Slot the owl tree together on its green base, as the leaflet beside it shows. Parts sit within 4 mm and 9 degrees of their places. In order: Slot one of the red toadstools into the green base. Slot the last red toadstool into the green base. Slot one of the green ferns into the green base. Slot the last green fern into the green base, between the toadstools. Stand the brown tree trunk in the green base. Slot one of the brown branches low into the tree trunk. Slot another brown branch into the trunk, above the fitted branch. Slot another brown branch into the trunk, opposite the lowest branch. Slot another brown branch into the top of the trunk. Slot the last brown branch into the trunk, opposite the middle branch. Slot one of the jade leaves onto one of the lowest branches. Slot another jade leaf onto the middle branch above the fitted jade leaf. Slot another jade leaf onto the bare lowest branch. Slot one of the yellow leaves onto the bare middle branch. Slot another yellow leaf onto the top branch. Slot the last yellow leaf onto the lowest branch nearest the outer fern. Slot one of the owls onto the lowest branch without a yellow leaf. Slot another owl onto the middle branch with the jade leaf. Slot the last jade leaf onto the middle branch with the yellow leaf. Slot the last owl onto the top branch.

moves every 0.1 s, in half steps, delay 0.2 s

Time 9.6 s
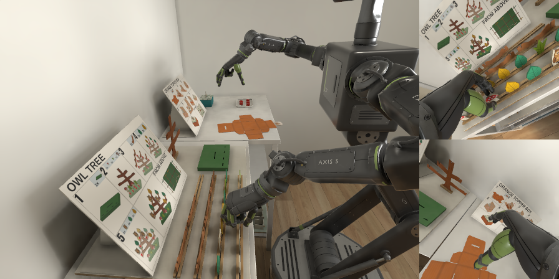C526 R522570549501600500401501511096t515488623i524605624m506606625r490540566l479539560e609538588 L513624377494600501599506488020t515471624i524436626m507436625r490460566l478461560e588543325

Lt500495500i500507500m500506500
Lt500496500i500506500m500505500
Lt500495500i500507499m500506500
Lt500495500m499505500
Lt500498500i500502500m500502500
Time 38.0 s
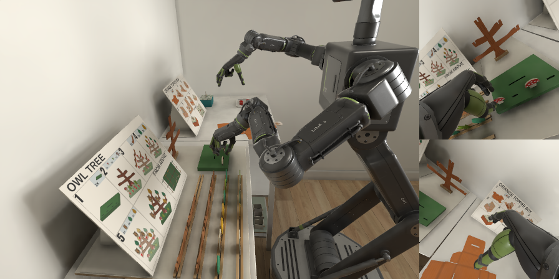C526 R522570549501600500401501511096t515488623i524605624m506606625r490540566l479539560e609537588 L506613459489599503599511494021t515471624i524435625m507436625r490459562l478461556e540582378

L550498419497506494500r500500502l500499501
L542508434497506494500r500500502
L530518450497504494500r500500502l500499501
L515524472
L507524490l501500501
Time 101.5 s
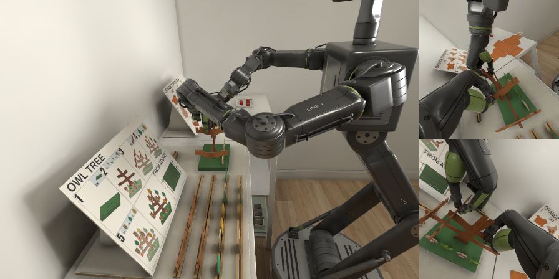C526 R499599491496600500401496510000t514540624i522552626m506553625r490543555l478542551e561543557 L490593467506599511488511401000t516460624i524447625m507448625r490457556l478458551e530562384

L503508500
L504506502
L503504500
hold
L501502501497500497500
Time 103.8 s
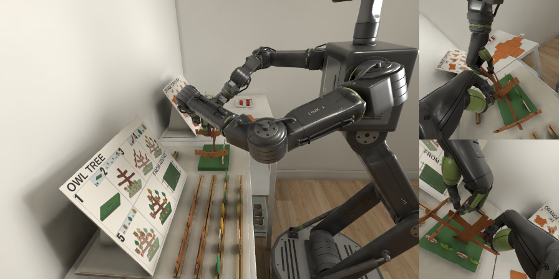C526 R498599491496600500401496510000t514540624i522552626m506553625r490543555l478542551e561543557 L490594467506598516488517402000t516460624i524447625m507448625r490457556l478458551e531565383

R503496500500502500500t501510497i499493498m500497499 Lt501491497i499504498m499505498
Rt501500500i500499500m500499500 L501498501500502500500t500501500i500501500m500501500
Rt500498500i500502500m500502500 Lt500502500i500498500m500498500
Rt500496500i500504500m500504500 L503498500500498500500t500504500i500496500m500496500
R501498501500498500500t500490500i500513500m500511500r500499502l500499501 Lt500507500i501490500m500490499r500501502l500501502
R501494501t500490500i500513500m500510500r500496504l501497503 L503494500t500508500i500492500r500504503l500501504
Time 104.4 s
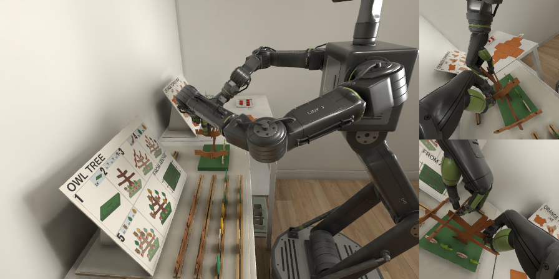C526 R498599491496600500401496511003t514537624i522555626m506555625r490543555l478542551e561543557 L490594467507598516488517402002t516463624i524445625m507445626r490457556l478458551e531565383

R504478510t501494500i501508499m500507500r500499505l500499504 L496482501t500504500m500494500r500501505l500501503
R506462521i501501499r500497505l500499503 L490468501r500501503l501502503
R507450531496502498500r500500506l500501504 L486454499500498500500r500499505l501502503
R508448536489506497500l501499504 L485450492500492500500r500501505l501501503
R511468533479508495500r500501503l501499504 L486472473500482500500m499501500r500501505
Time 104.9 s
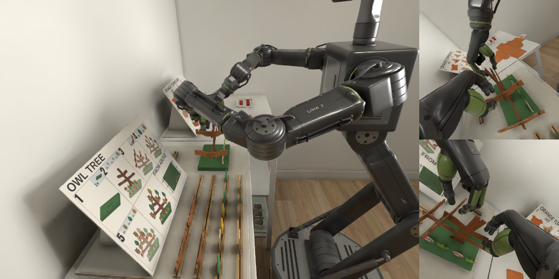C526 R499592495496600499401496510021t515529624i523565625m506564625r490540562l478540555e564540560 L488589467507598516489517402017t516469624i524438625m507437625r490459561l479461556e530562385

R512492525471510492500r500500502 L491500451499472499500t499500500r500500502l500500502
R512504519468514489500 L494518440499466499500r500500501
R511506517466514490500 L495520439499464499500e527506435
R512506519468514492500 L494522440499464499500l500500501e528504439
R513508520468514492500 L495522442499464499500e529504443
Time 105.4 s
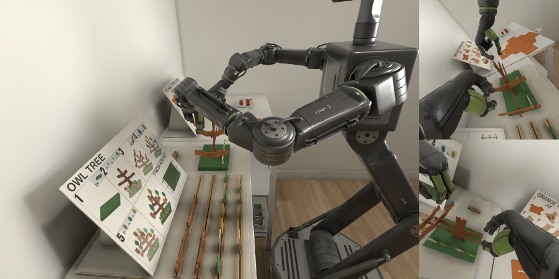C526 R502589501502596474402508520020t515529624i523564625m506564625r490540566l479539559e573542570 L485588455504599516514516402016t515469624i524437625m506438625r490460566l479461559e534562372

R512508519466512490500 L497522443497464497500
R512506519466512490500 L495520442497464497500
R513508520468514489500 L494522440499464499500
R513508520469514490500 L495522439500464497500
R512508519469514490500 L497520440499466499500
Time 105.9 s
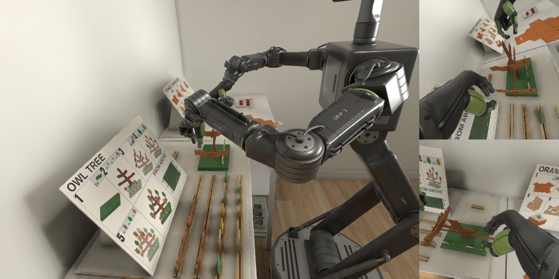C526 R505591505506584445407524528020t515529624i523564625m506564625r490540566l479539559e582548577 L483595439500599515546513412016t515469624i524438625m506438625r490460566l478461560e543563357

R512510519466514490500 L495520442499466499500
R513510518466514490500 L495522442499464499500
R515510519468512489500 L494522440497464497500
R513508518468512489500 L494520440497464497500
R513508518468514489500 L494520440499464499500
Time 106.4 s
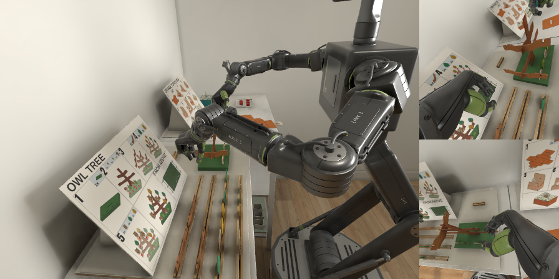C526 R508593509504563422414542530020t515529624i523564625m506564625r490540566l479539559e592553581 L481601423498599514573511432016t515469624i524437625m506438625r490460566l478461560e552563346

R513510518466514490500 L495520442499464499500
R515510516468514492500 L494520443499464499500
R515510516468514489500 L494522443497464497500
R515508516468514489500 L495520442497464497500e516492485
R513510518468514489500 L495520442497464497500
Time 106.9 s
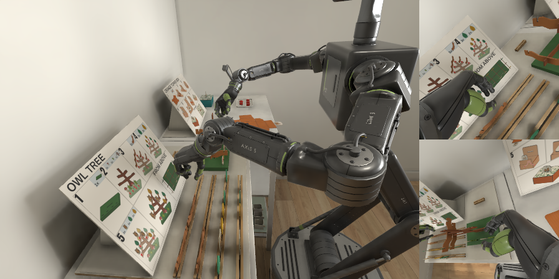C526 R511595513497537407423559525020t515529624i523564625m506564625r490540566l479539559e601557584 L479607407496599512591509460016t515469624i524437625m506438625r490460566l478461560e559562340

R515510516468514489500 L494520446499466499500
R515510516468514489500 L496526455499472499500
R515510516468514489500 L496528466497480500500
R516510515468514489500 L499530482497488500500
R515510513468514489500 L502526496
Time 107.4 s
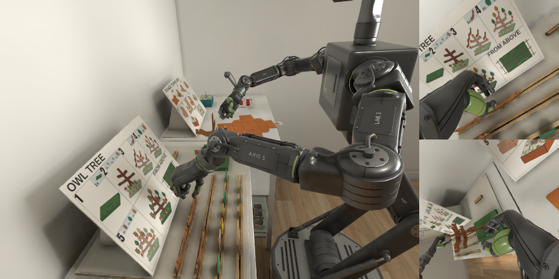C526 R514597517486508401433573515020t515529624i523564625m506564625r490540566l479539559e609562585 L477614394495599509599506487016t515469624i524437625m506438625r490460566l478461560e563562338

R515510513468514489500e521512499 L503516500
R515510513468514489500
R515510513468514489500
R515510513468514489500
R515508513468514489500
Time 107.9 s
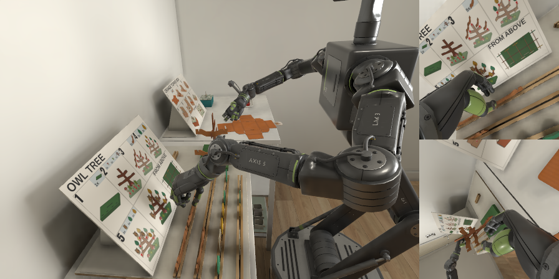C526 R517599521473481406443582501020t515529624i523564625m506564625r490540566l479539559e615566585 L477618393495600508599506489016t515469624i524437625m506438625r490460566l478461560e563563338

R516508512468514489500
R516508512468514489500
R516508512468514489500
R515508511469514487500
R512508508471512489500
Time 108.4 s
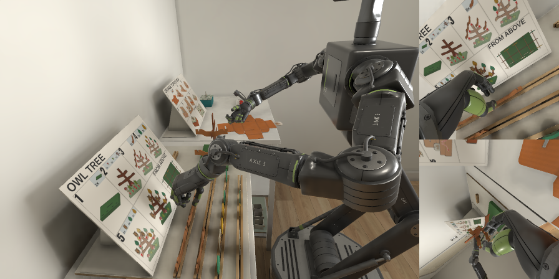C526 R520601525457459419451585483020t515529624i523564625m506564625r490540566l479539559e622571584 L477618393495600508599506489016t515469624i524437625m506438625r490460566l478461560e563563338

R499512493476510492500
R487516480485506495500
R487512482
R496504493499500499500
hold
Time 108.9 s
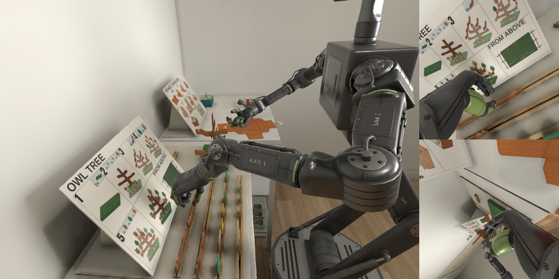C526 R519604524448449431455584471020t515529624i523564625m506564625r490540566l479539559e623578581 L477618393495600508599506489016t515469624i524437625m506438625r490460566l478461560e563563338

hold
hold
hold
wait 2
R501498499
hold
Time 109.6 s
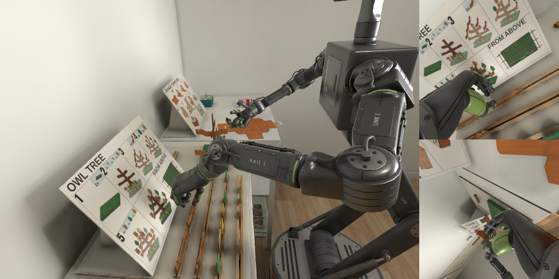C526 R519604524448449431455585471020t515529624i523564625m506564625r490540566l479539559e623577581 L477618393495600508599506489016t515469624i524437625m506438625r490460566l478461560e563563338

hold
hold
R495504491
R488508484
R489504488
R496500496
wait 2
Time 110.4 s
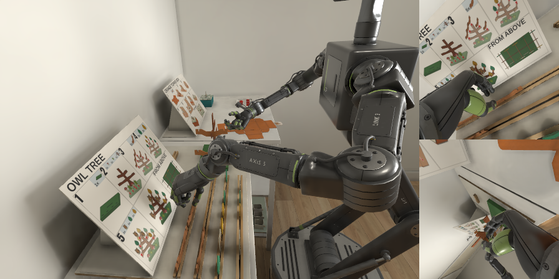C526 R516605521448449431455585471020t515529624i523564625m506564625r490540566l479539559e621580580 L477618393495600508599506489016t515469624i524438625m506438625r490460566l478461560e563563338

Ri500501500
Rt514506500i501511502m500505502r500500501
Rt538523492i503540498m500529505r499500517l501498505
Rt549541477i503562485m500561497r495527548l497507529
Rt537555462i502564472m498573483r490578547l487542544
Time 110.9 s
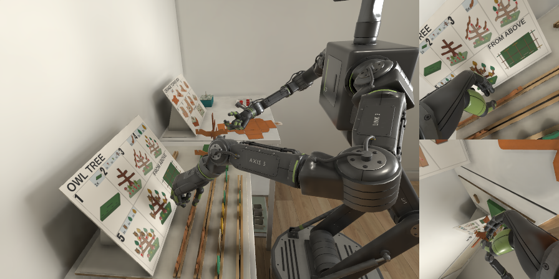C526 R517606521448449431455585471025t530535624i525577627m506572628r490539569l479538560e621580580 L477618393495600508599506489016t515469624i524438625m506438625r490460566l478461560e563563338

Rt505557455i500538477m498560473r493597519l479578525
Ri500517486r496582484l480573502
Rt491517486i500507493m499506494r501531485l493538490
Rt496503498i501500500m500494505r501507494l499510493
Rt497492510i502490509m500445522r501478514l502494504
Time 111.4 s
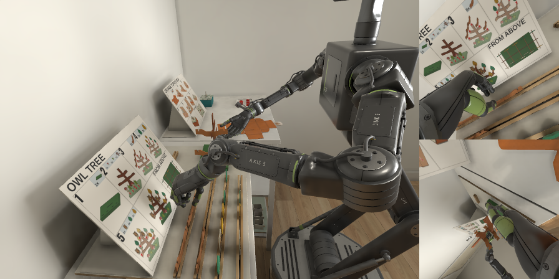C526 R516606521448449431455585471028t558602575i527640600m505651606r482640602l458614593e621580580 L477618393495600508599506489016t515469624i524437625m506438625r490460566l478461560e563563338

Rt489485516i502476519m501402497r505426511l508459511
Rt479480516i502473518m501403458r507401474l517426488
Rt480483510m499441441r506424442l517432460
Rt485491504l515464453
Ri500496502m501498486
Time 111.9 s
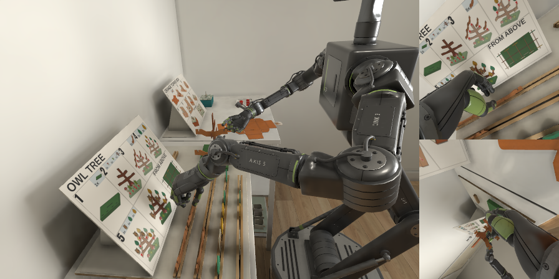C526 R517606521448449431455585471000t539583593i529614619m505541582r489540587l473543586e621580580 L477618393495600508599506489016t515469624i524437625m506438625r490460566l478461560e563563338

Rt498497502m500500493l500501491
Rt500498501m500501495r500500498l500501497 L501502499
Rt500498500l500501497 L501516499
L501530499501500499500
L501538499
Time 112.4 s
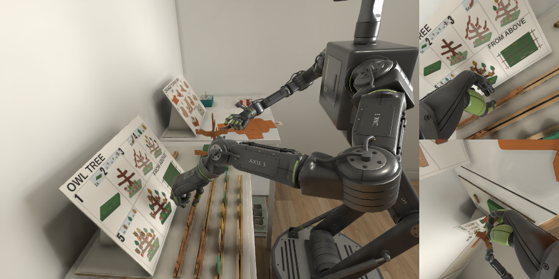C526 R517606521448449431455585471000t533578595i529610621m505540564r490538559l478537556e621580580 L477619393495600508599506489016t515469624i524437625m506438625r490460566l478461560e563563338

L500536500
L501530501
L503522500
hold
hold
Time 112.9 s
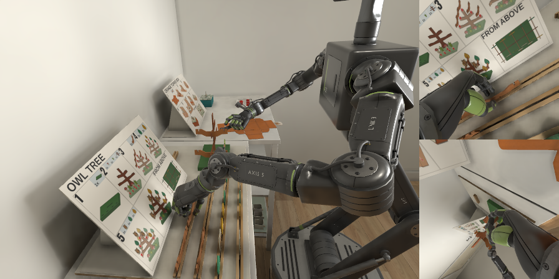C526 R516606521448449431455585471000t533578595i529610621m505540564r490538559l478538555e621580580 L477629393495599509599506489016t515469624i524437625m506438625r490460566l478461560e563567340

hold
L500498500
Lt500496500i500505500m500505500
hold
Li500505500m500505500
Lt500497500i500505500m500505500
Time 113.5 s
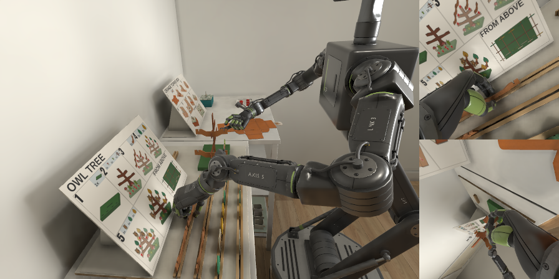C526 R516606521448449431455585471000t533578595i529610621m505540564r490538559l478538555e621580580 L476629392495600509599506489010t515466624i524441626m506441625r490460566l478461560e563567340

Lt500497500i500505500m500505500
Lt500497500i500506500m500505500
Lt500496501i500505500m500504500
Lt500501500i499501499m500501499
Lt501493497i498503498m500503498r500500499l501499499
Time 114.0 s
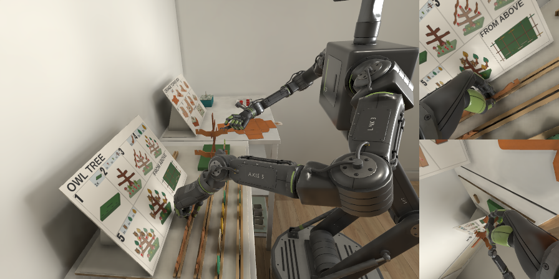C526 R517606521448449431455585471000t533578595i529610621m505540564r490538559l478538555e621580580 L476629393495599509599506489001t515463625i524447626m506447626r490460566l478461560e563567340

Lt502485494i498506497m500506496r500500497l501500497
Lt502480492i498509497m499508496
Lt502482493i498509496m499509495r500500497l501500497
L503496500r500500497l501500497
L503486500i498509496
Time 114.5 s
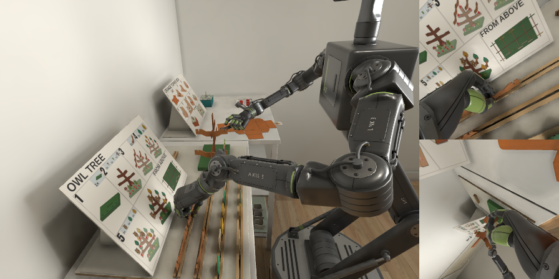C526 R516606521448449431455585471000t533578595i529610621m505540564r490538559l478538555e621580580 L476629392495600509599506489000t515461624i524448625m506448625r490460563l479461557e563567340

L503474500r500500497l500500498
L503464500r500500497l500500498
L501462499
L500468500
L501476501r499499498l500499499
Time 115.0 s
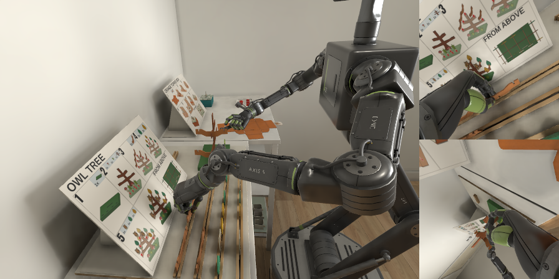C526 R517606521448449431455585471000t533578595i529610621m505540564r490538559l478538555e621580580 L477623392495599509599506489000t515461624i524448625m506448625r491460559l479461553e563565339

hold
L501494499
Lr500499499l500499499
hold
L503494500
R500500497 L504474504501502501500r500498499l500499499
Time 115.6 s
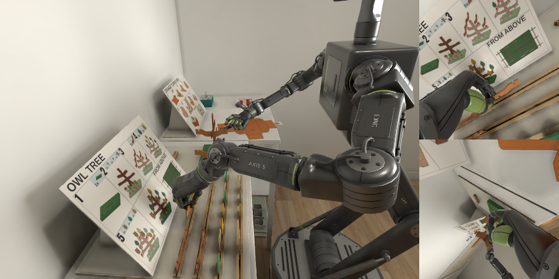C526 R516606521448449431455585471000t533578595i529610621m505540564r490538559l478538555e621580580 L477620393495599509599506489000t515461624i524448625m506448625r490459557l478459552e563564339

R496504493499502501500 L505454514501506501500
R492506488 L514444542500516500500
R489506485 L522446572500528500500
R489508485 L527448589500534500500
R488508484500502500500 L527452592500534500500e468494521
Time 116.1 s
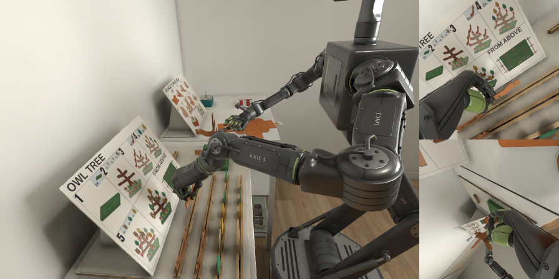C526 R515607519448449432455584471000t533578595i529610621m505540564r490538559l478538555e619582578 L479611399496599510598506480000t515461624i524448625m506448625r490457556l478458551e561562339

R488506484 L529452593500536500500
R489502483 L530452592501536501500
R491500487 L530452592501536501500
R493498490 L529452590500536500500
R496498493 L529452593500536500500
